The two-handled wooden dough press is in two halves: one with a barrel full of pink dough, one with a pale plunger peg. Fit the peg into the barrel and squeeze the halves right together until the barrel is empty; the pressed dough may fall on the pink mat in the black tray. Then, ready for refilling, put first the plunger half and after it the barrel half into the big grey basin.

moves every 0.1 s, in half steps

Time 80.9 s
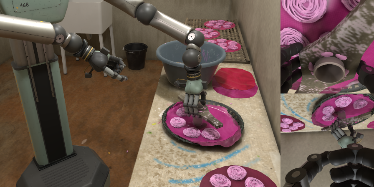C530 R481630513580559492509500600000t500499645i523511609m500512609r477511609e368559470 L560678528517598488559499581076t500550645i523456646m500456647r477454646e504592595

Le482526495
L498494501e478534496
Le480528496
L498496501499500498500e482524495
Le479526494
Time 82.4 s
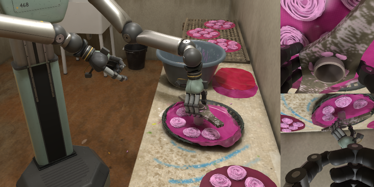C530 R481630513580559492509500600000t500499645i523511609m500512609r477511609e368559470 L561678528517598488559500580076t500550645i523456646m500456647r477454646e486614592

L494498502e474518489
L498494501e480512489
Le480510489
Le482508489
L496492501
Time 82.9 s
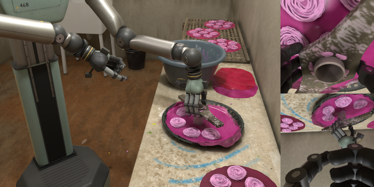C530 R481630513580559492509500600000t500499645i523511609m500512609r477511609e368559470 L560678528516598488560500580076t500551645i523456646m500456647r477454646e479618589

L496484501
L498472501
L496458501
L496442507499498498500
L497428518499496496500
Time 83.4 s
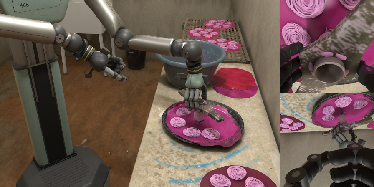C530 R481630513580559492509500600000t500499645i523511609m500512609r477511609e368559470 L560670528517598488559500581076t500550645i523456646m500456647r477454646e478619588

L498420536500492494500
L498416557502486491500
L501412571501482489500
L500410584501480489500
L501408587500478487500e494512529
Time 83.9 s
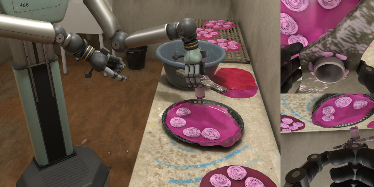C530 R481630513581559492509500600000t500499645i523511609m500512609r477511609e368559470 L561648544527596491548495588076t500550645i523456646m500456647r477454646e473623591

L500408590502478487500
L501416592502478487500
L502432597503476489500
L503450606506472492500
L503470614507470496500
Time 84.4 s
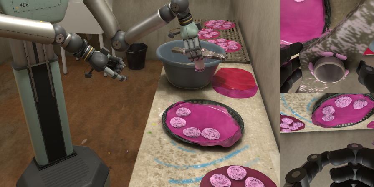C530 R481630513581559492509500600000t500499645i523511609m500512609r477511609e368559470 L562628571538592500526489596076t500551645i523456646m500456647r477454646e473626601

L504486618508470498500
L504492624508468498500
L504496622508466498500
L503498620508466498500
L504496624510466497500
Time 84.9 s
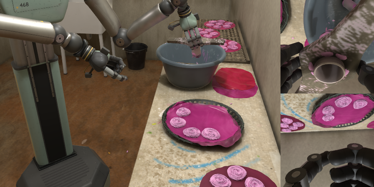C530 R481630513580559492509500600000t500499645i523511609m500512609r477511609e368559470 L564627604537591518495483598076t500551645i523456646m500456647r477454646e474627618

L504496622508468498500
L504500616506470498500
L505508611506470500500
L504520595504476501500
L502536581499482504500
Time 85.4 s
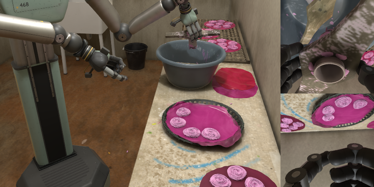C530 R481630513580559492509500600000t500499645i523511609m500512609r477511609e368559470 L566630636530590532468477592076t500550645i523456646m500456647r477454646e473625633

L499554559494488506500
L499566546492492507500
L499570538492496509500
L500564534492496509500
L499550525493498504500
